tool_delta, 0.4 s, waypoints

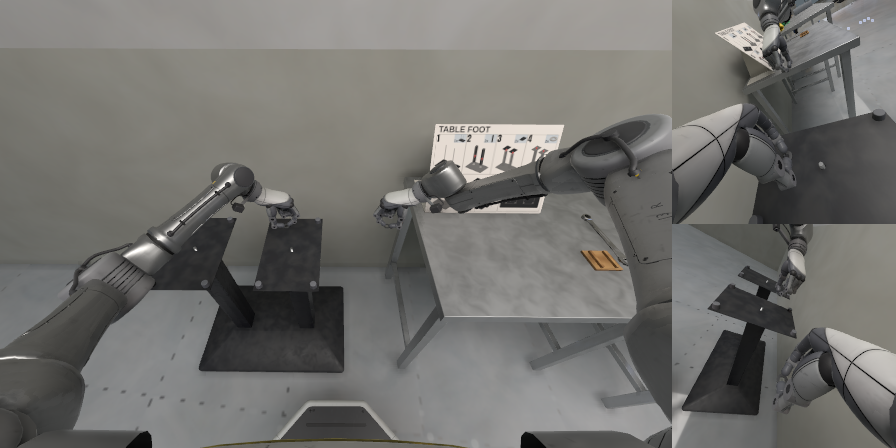R 169 609 536, -9 99 -10, -94 -5 35, 2, tips 18 38 122, 19 65 123, 7 47 73, -11 44 66. L -163 609 538, 8 99 -10, -94 5 -34, 1, tips 18 -38 122, 19 -63 124, 7 -47 74, -11 -44 66. Base. Head 0 48. Camera 1403, 0 75 67, 100 0 0

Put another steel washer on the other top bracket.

R500500500500500500498t500502500i501498499m500500500r500500500 L500500500500500500499t501498499i500502499m500500500r500500500 B499614502 E499500
